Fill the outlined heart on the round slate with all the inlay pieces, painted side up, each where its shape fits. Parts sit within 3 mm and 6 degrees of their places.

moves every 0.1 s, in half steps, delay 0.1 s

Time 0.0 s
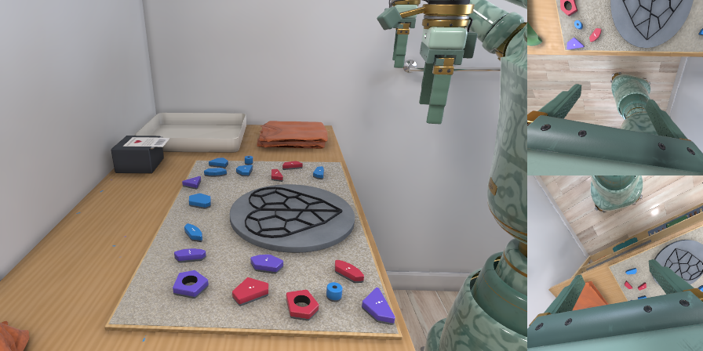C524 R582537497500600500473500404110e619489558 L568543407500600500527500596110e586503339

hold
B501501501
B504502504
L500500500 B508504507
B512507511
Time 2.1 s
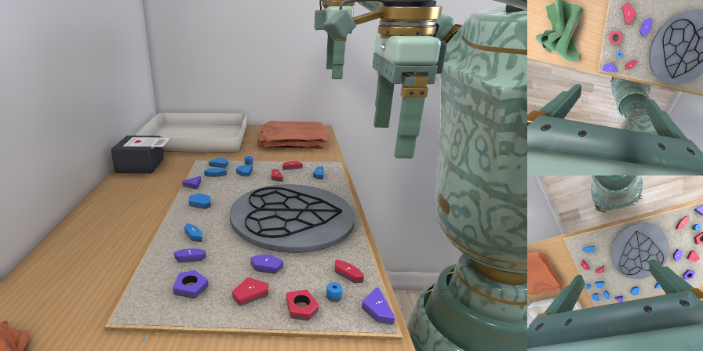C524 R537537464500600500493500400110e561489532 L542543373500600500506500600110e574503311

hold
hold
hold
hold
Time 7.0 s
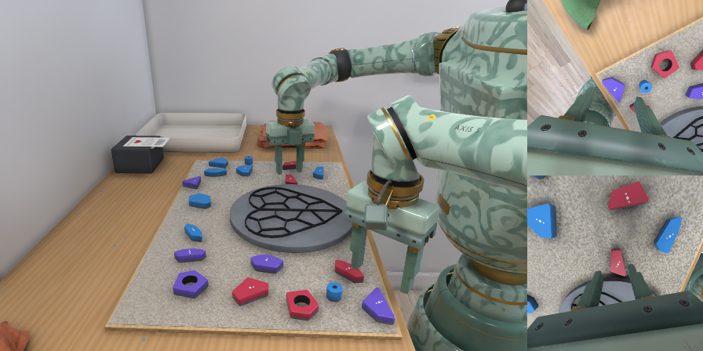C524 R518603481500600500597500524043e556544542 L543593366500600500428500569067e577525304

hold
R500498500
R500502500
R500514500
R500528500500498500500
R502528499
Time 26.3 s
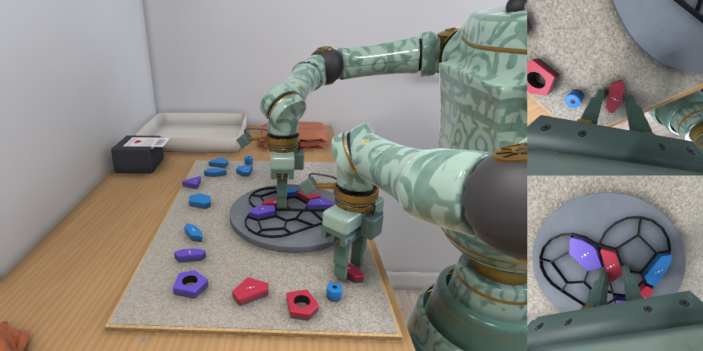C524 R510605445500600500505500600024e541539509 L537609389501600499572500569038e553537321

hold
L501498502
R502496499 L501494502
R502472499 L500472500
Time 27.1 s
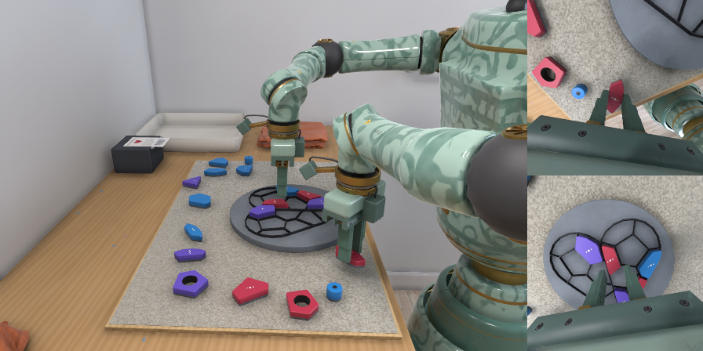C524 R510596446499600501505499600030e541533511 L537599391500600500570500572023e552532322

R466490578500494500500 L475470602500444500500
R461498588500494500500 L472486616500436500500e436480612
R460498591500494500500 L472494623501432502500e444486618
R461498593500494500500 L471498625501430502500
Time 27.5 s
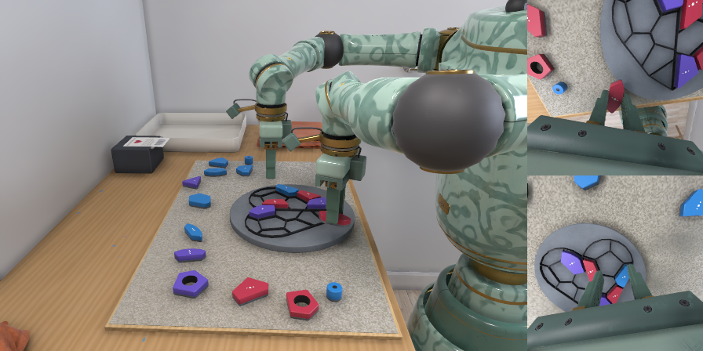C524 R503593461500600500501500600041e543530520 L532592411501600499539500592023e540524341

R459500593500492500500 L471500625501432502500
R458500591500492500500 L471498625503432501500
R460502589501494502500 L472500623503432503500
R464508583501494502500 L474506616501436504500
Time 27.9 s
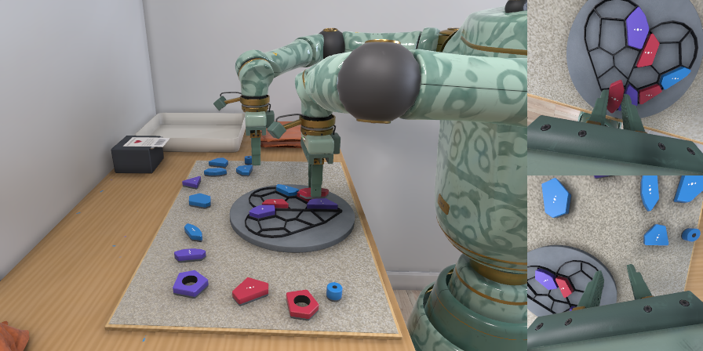C524 R495593480500600500495500600041e547529529 L526592437502600499490501599023e533521367

R469514575500494500500 L475512602501444504500
R476514557 L480514575503458501500
R484510538503498501500 L486512550503472501500
R493504515 L494506524503486501500
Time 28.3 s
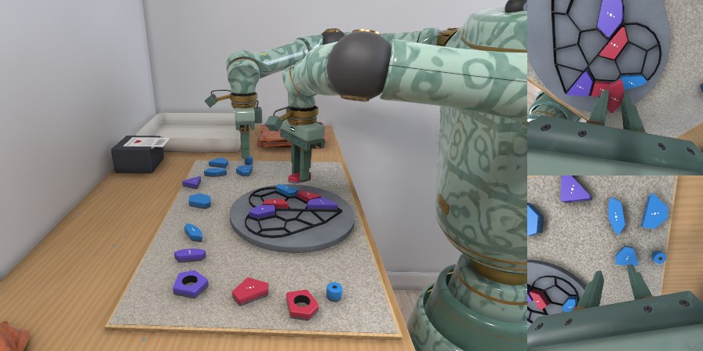C524 R488595496500600500492500600041e549530533 L521595458501600499452501587023e534521390

hold
R502500499 L500500500
hold
hold
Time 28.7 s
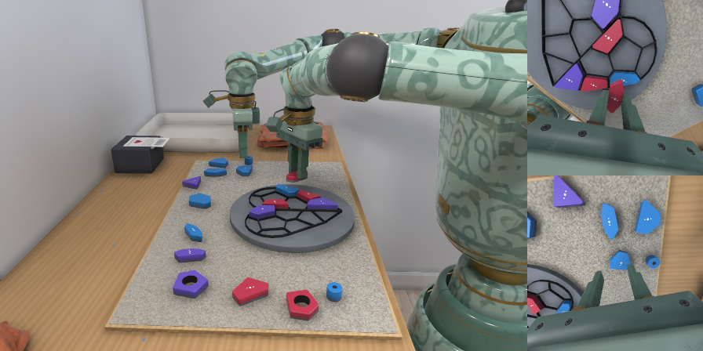C524 R487596498500600501491499600041e549530533 L520595461501600500446500584023e534522393

hold
L501500497
hold
hold
hold
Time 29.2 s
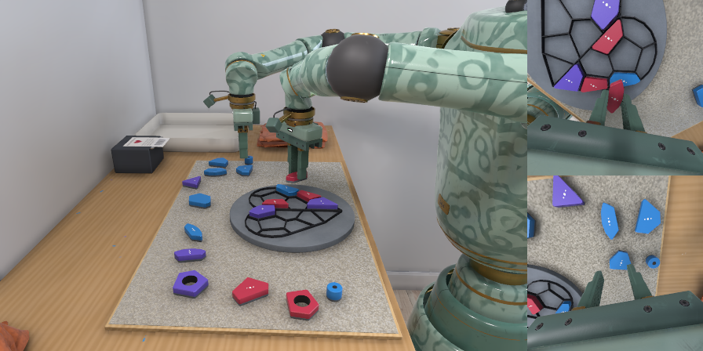C524 R487596498500600501491499600041e549530533 L520596461501600500446500584023e534522392

B501500500
B504500500
B507500500
B511500500
B515500500
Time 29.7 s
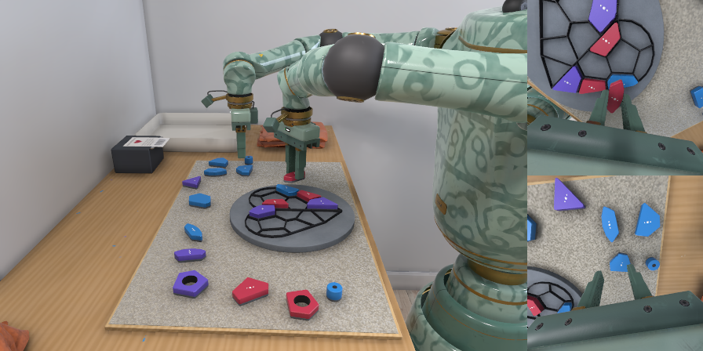C524 R485596499500600501491499600041e547530534 L518596461501600500446500584023e533522392

B518501500
B519501501
B519500501
B519500500
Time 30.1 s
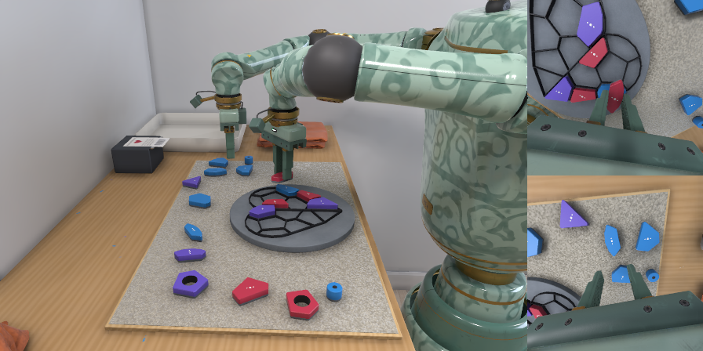C524 R477596498500600501491499600041e540530534 L511596461501600500446500584023e526522393

B518500500
B517500500
B514500500
B511501500
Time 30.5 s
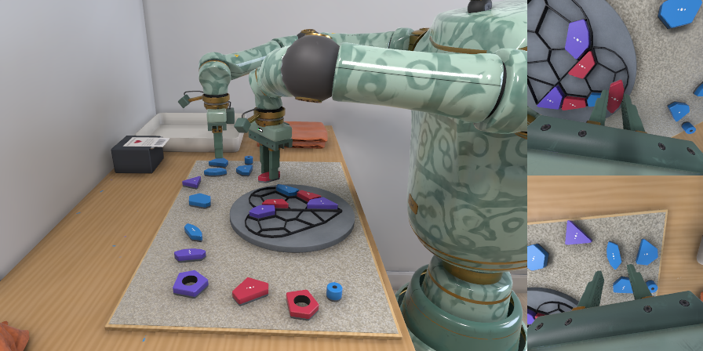C524 R470596499500600501491499600041e532530534 L503596461501600500446500584023e518522393

B507501500
hold
hold
hold
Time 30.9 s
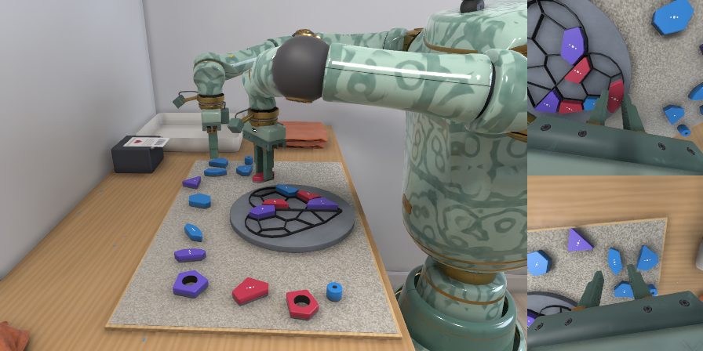C524 R467596499500600501491499600041e529530534 L501596461501600500446500584023e515522393

hold
hold
R500516500 L500504500
R499532498 L500508500
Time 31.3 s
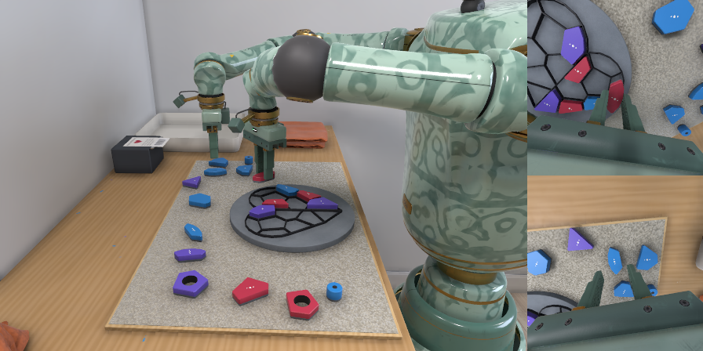C524 R468596499500600501491499600041e529530534 L501596461501600500446500584023e515522393

R499536498 L500510500
R499526498 L500508500
R502514499
R502504499 L503500501
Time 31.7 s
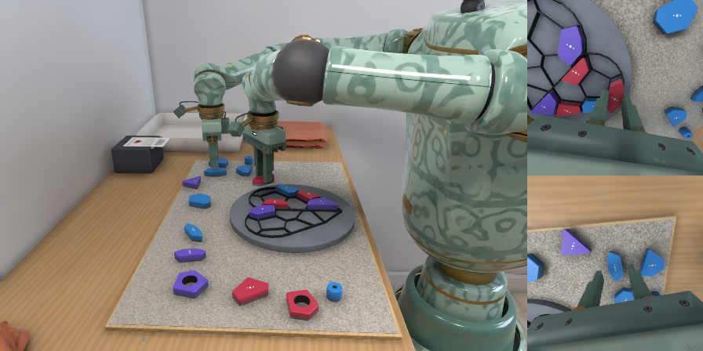C524 R467603499500600501491499600041e529534533 L501598461501600500446500584023e515523393

hold
hold
R500514500500498500500 L503518501
R501528502 L505536502500502500500
R501530502 L503536503
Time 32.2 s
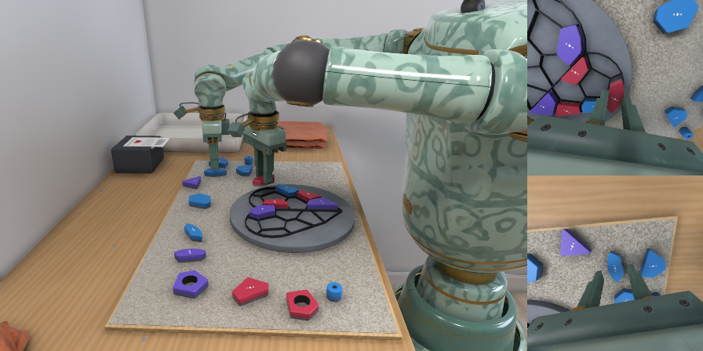C524 R467604499500600501491499600041e529535533 L501599462501600500446500584023e515524394

R500520500 L501520502
L502508499
hold
hold
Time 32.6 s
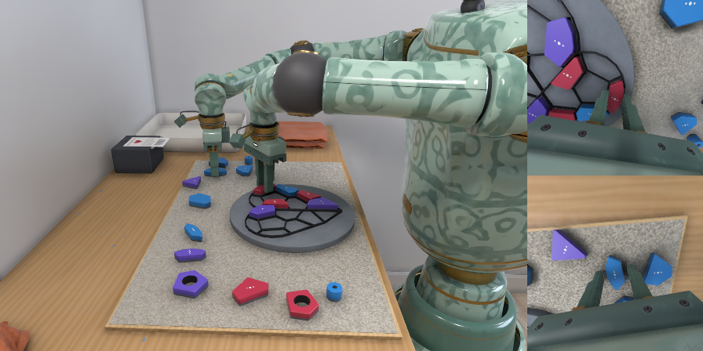C524 R467609499500600501490499600041e529537532 L501605462501600500447500585023e515528394

hold
R503500501499500498460 L502500499500500500510
L502500499500500500506
hold
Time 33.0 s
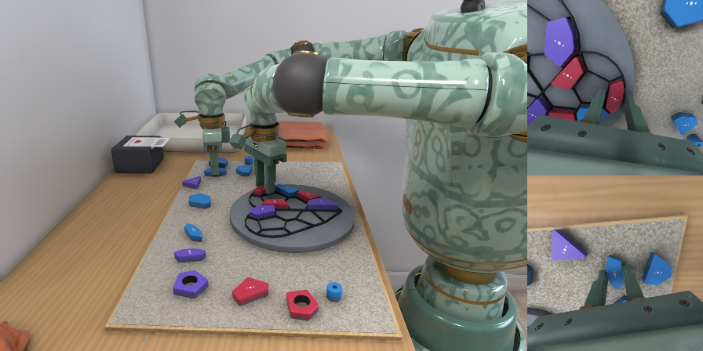C524 R467609499501600501490499600026e529537532 L501605462501600500447500585033e515528394

L500498500
R502484499 L500484500
R502458499 L500458500
R506436492499506503500 L496440489500502500500
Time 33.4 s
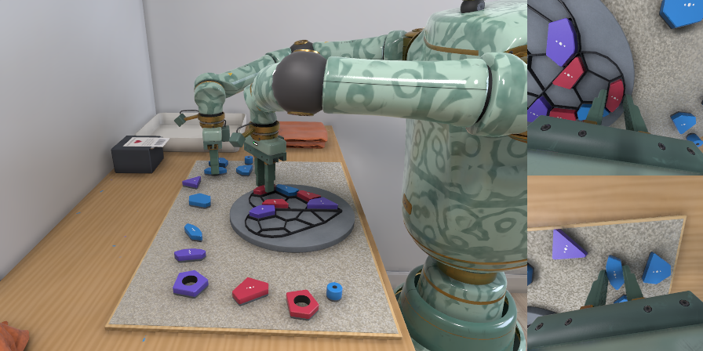C524 R467607499501600501490499600026e529537532 L501603462501600500447500585029e515527394

R515430478501518502500 L487442471500506500500
R527440456500534500500 L470458447500510500507
R537458438499550498500 L455480423500516500500
R546478426499560498500 L445496407500520500500
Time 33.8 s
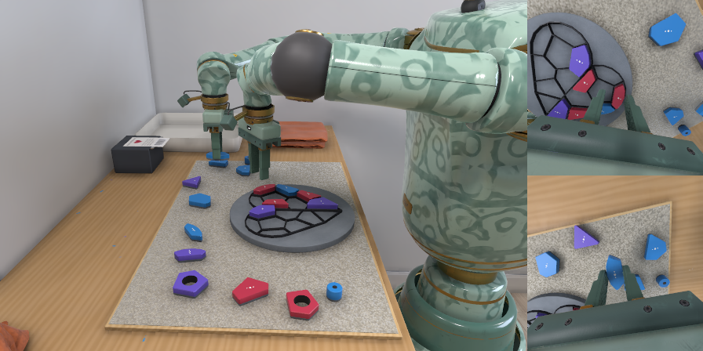C524 R471594493499600501508499600026e529530534 L497593454501600500451500587036e514521388

R549490419499566498500 L443500399499520498500
R551496418499568498500 L442498398499520498500
R552500420500568500500 L442498398500522500500
R551502418500568500500 L442500398500522500500
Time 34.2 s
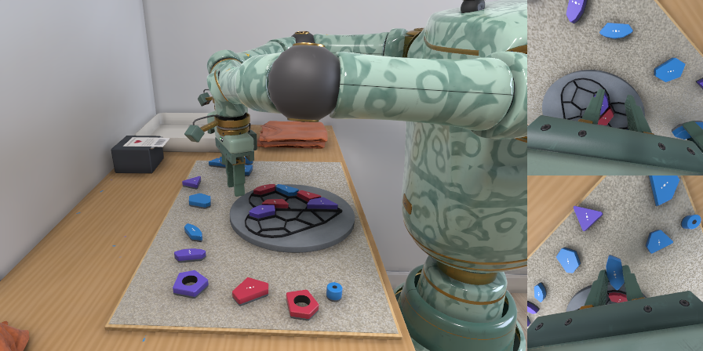C524 R481593476500600500553500585026e528531531 L484593433501600501465500594036e513523371

R551502418499568498500 L442502398500520500500
R550510420499568498500 L443514399498520501500
R545520429500562500500 L446532409499518503500
R537524442500550500500 L457546428501516502500
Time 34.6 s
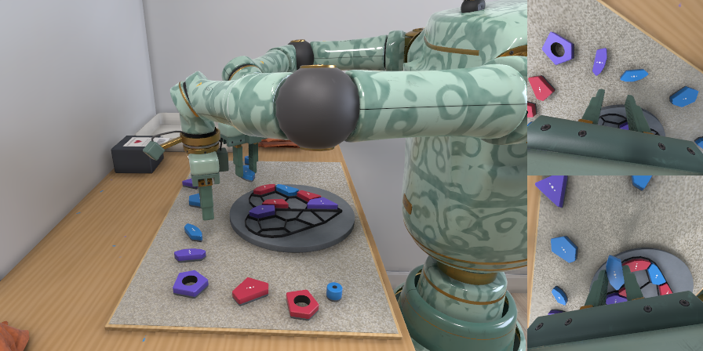C524 R491594459500600500586500550026e525536523 L472595412501600500480500598036e515526357

R528522458500534500500 L469548449500512500500
R517514475499522498500 L483534470
R507506491 L493514487
hold
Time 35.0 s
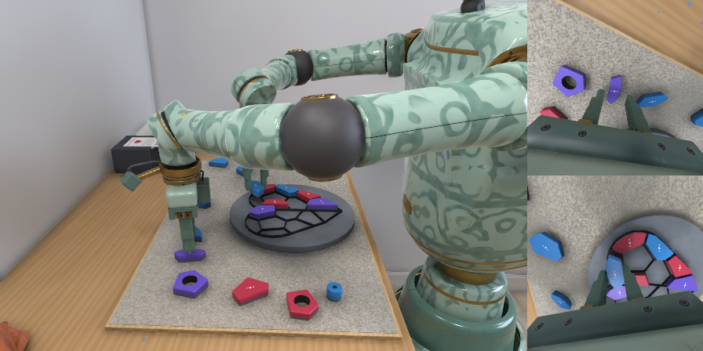C524 R496598451500600500596499529026e523541517 L466603402502600501487500599036e516534353

hold
hold
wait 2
L501498504
hold
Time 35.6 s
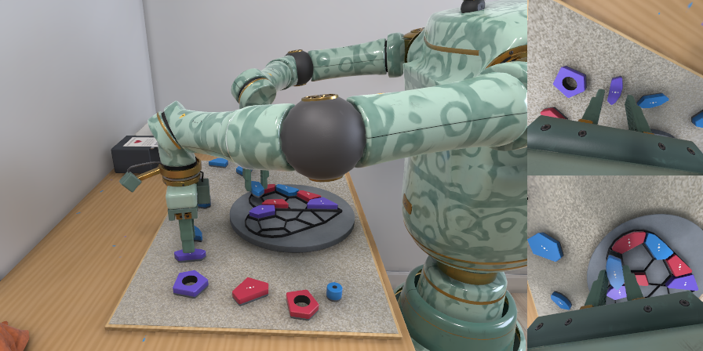C524 R496598451501600500596499529026e523541517 L466603402501600500486500599036e516534353

hold
hold
R502516499501500502500 L502514499500502500500
R502532499 L501528497
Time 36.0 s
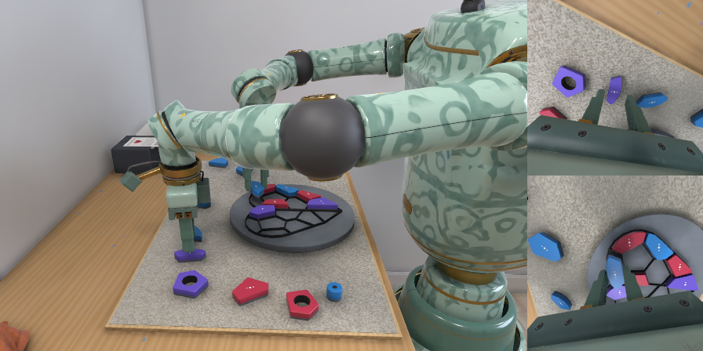C524 R496599451500600500596500529026e523541517 L466603402501600500487500599036e516534353

R502534499 L501530497
R500520500 L500520500
R503510501
hold
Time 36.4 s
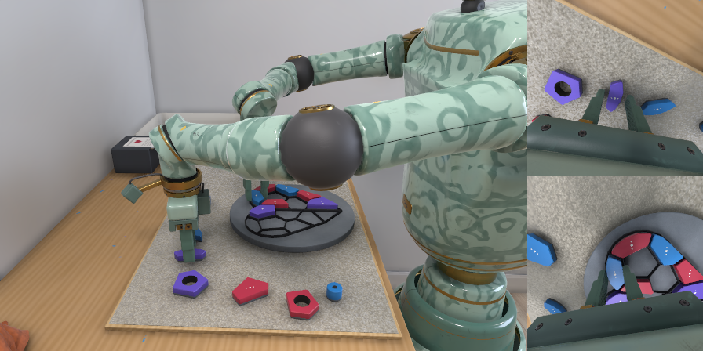C524 R496605451500600500596500529026e524545517 L466609402501600500487500599036e516537354

hold
L502500499
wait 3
L502500499
hold
hold
L502498499
hold
R500498500500502500510 L502498499501500502464
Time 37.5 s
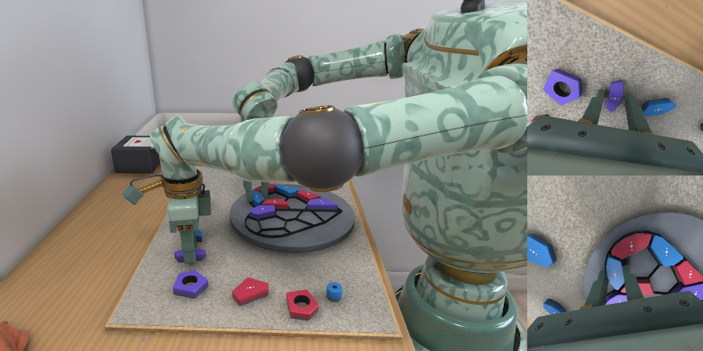C524 R496605451500600500596500529026e524545517 L466609402501600500487500599036e516537353

R500498500500502500506
hold
hold
R502484499 L500484500
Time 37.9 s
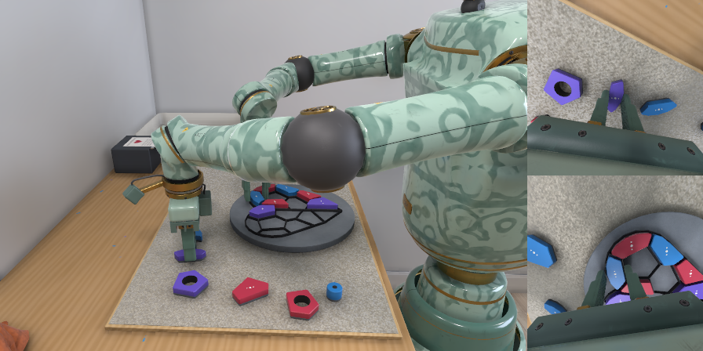C524 R496605451500600500596500528032e524545517 L466609402501600501487499599021e516537353

R502458499 L501458502
R498442501 L505438502500508500500
R494442502 L512430504500522500500
R486460503500502500532 L519442506500542500500
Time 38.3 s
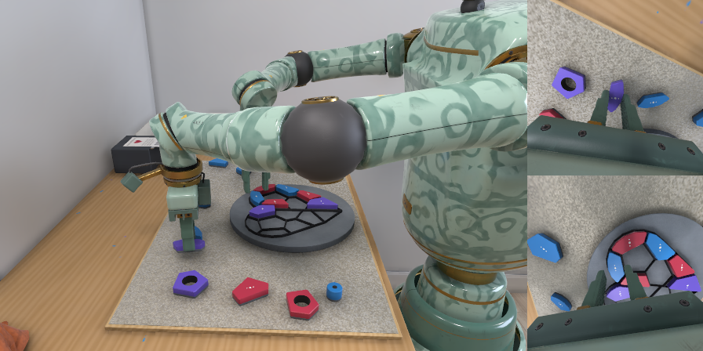C524 R496598451500600500596500528032e523541517 L466602402500600501489499599021e516533352

R479480506 L527458510499560498500
R475494507500504500500 L534476511497574499500
R470498506 L536490512500580500500
R470498504500504500500 L536498512500582500500
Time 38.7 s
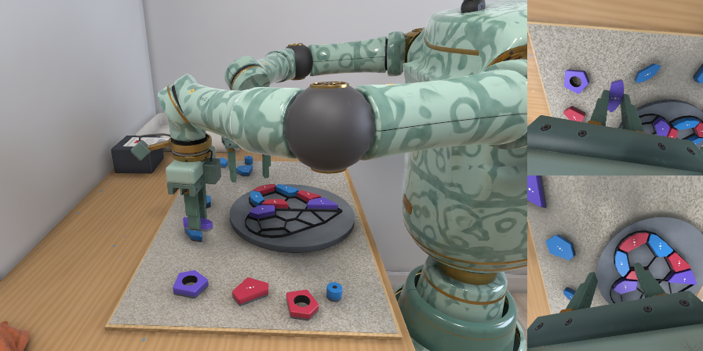C524 R492593452500600500596500527064e523537517 L471593404501600500529500596021e517530349

R470500506500504500500 L536500512500582500500
R470500506500504500500 L536500512500582500500
R470500506500504500500 L537500514500584500500
R472498506501504502500 L537498514500582500500
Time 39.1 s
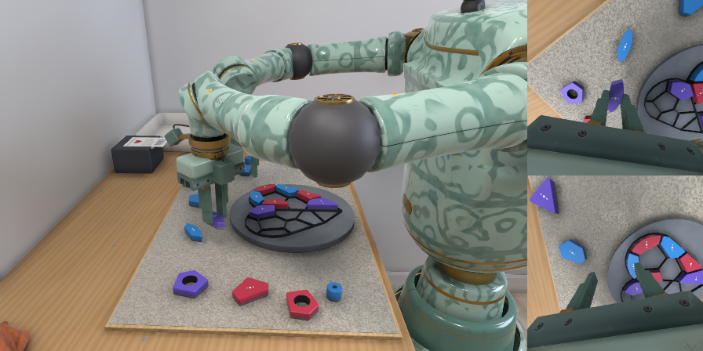C524 R485593453500600500597500524064e522537515 L479593407500600500578500562021e518533346

R471498508499504503500 L537500514499582498500
R470500506498504501500 L537498514500584500500
R470502506500504500500 L536500512500582500500
R472506506500506500500 L536500512500580500500
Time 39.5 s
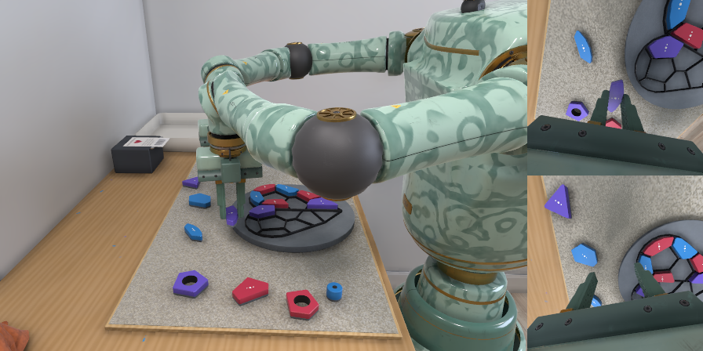C524 R478593455500600500598500521064e522536513 L486593410500600500600500506021e519536345

R470508506 L536502512500582500500
R470512506501504502500 L537504514500584500500
R470514506501504502500 L536508512499582498500
R472518506500504500500 L536510512499582498500
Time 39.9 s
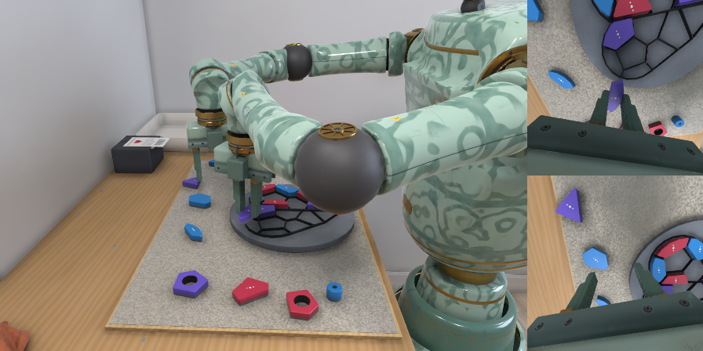C524 R472595456500600500598500518064e521537509 L494593412500600500586500449021e519540345

R472522506500504500500 L537512514502582499500
R472524506501504502500 L534514513502578499500
R474524505501504502500 L534516511500572500500
R479522506 L527514510500558500500
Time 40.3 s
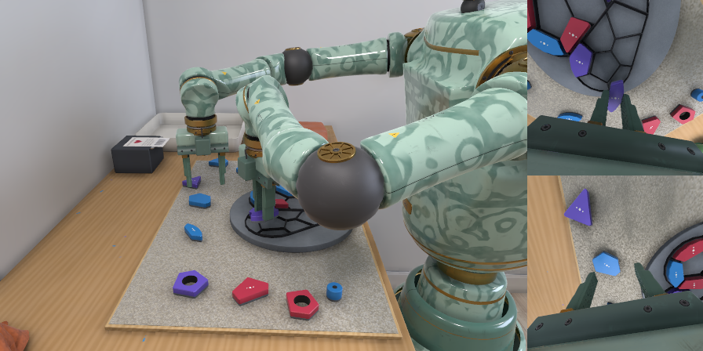C524 R466599458500600500599500515064e520539504 L501596415501600500543500410021e520546346

R484518504500502500500 L520510508500542500500
R492510503 L512506504500524500500
L505502502500512500500
R500498500
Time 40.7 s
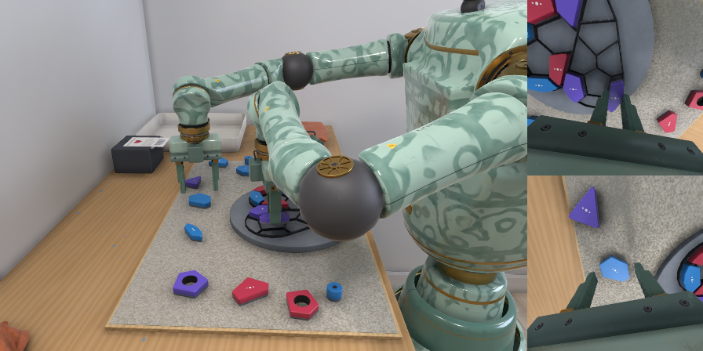C524 R462603458500600501599500513064e520541500 L505598417501600500511500401021e521550347

L502498499
hold
hold
R500512500 L499518498
R499524498 L499534498501500502500
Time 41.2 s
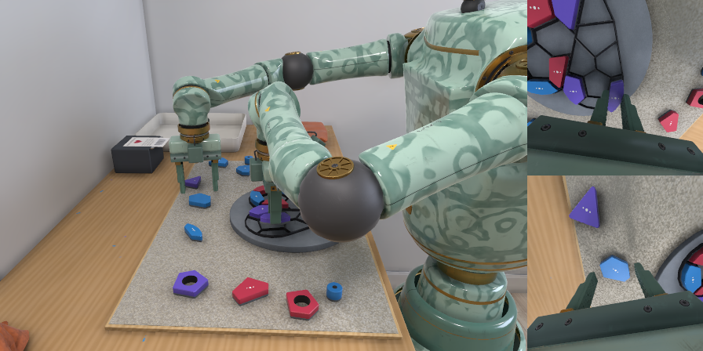C524 R462603458500600501599500513064e520541500 L505598417501600500510500400021e521550347

R499526498 L501534497
R500518500 L501520497
R501508502 L502508499
hold
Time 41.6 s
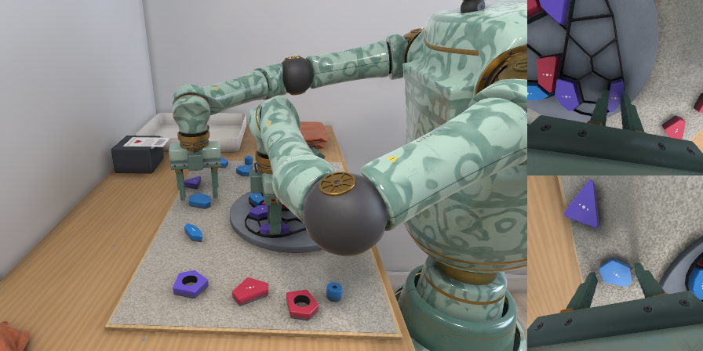C524 R462608458500600501599500513064e521543498 L505604416500600501510501400021e523554346

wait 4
R502498499
hold
R502498499
hold
hold
R502498499500500500460 L502500499500500500510
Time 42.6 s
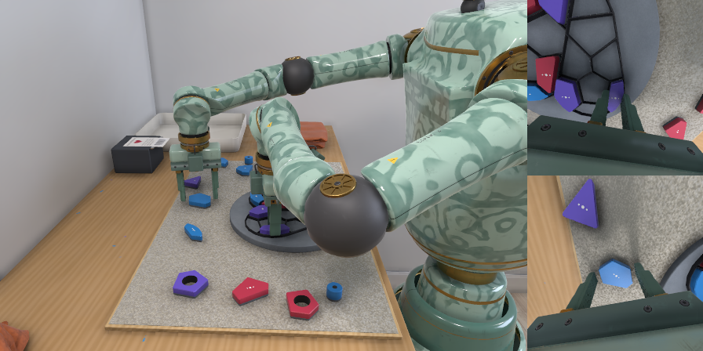C524 R462608458500600501599500513064e521543499 L505605416500600501510501400021e523555346

R502498499500500500460 L502500499500500500506
R502498499500500500460
R500498500500500500490
R500484500500500500490 L500482500
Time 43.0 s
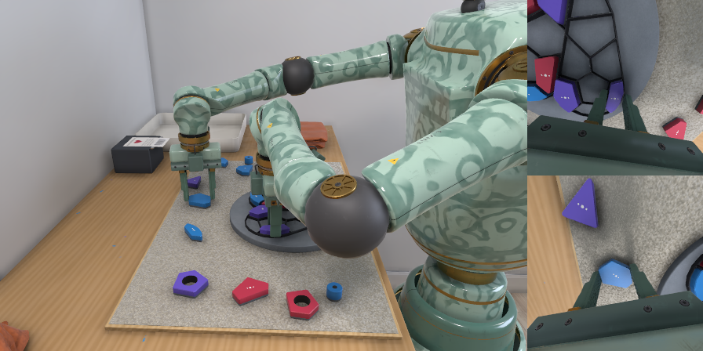C524 R462608458500600501599500513050e521543499 L505605416500600501510501400027e523555346

R502458499500500500490 L500458500
R508438499501492502500 L501442496e490464497
R520432497500478500500 L500444489500498500500
R531442493500458500500 L497458480499494498530
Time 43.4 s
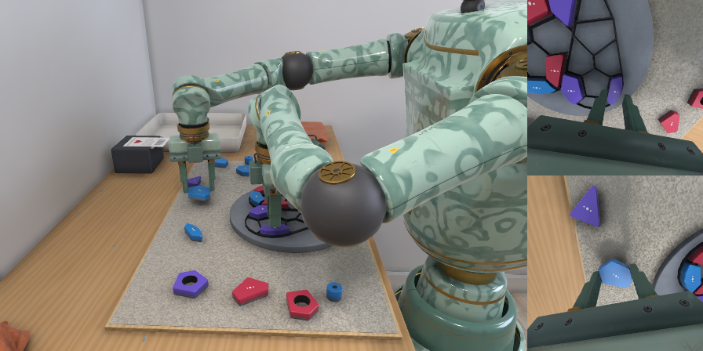C524 R462601458500600501599500515050e520539501 L505598416500600501510501400027e521550346

R545460490500438500500 L493480469499490498500
R557482488500426500500 L491496463500490500500
R564492488499420498500e505496537 L490498459500488500500
R564498488499418498500 L490498459500488500500
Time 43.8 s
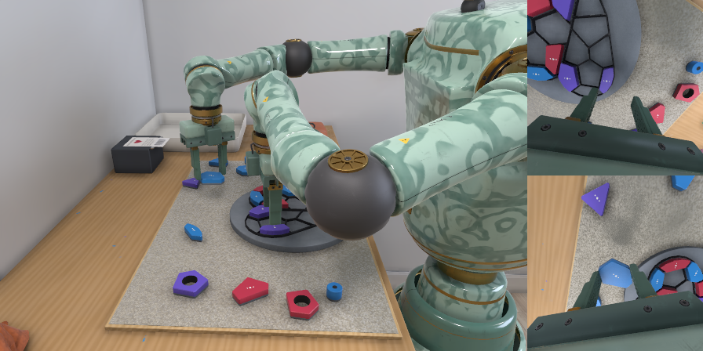C524 R471593456499600501585501553050e521533508 L504593410500600501516501401057e523546341

R563498486500416500500 L490498459500488500500
R563498486500416500500 L490500459500488500500
R564498488500416500500 L491500457498488501500
R564500488499418498500 L489500457498488501500
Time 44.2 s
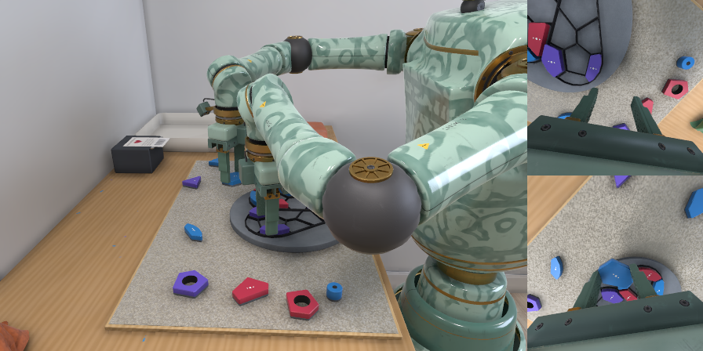C524 R484592453499600500540500592050e522532514 L501593401501600501524501403057e526545334

R564498488499418498500 L490500459500488500500
R563498486500418500500 L490504459500488500500
R563500486500418500500 L491510458500488500500
R563504486500418500500 L490518459500488500500
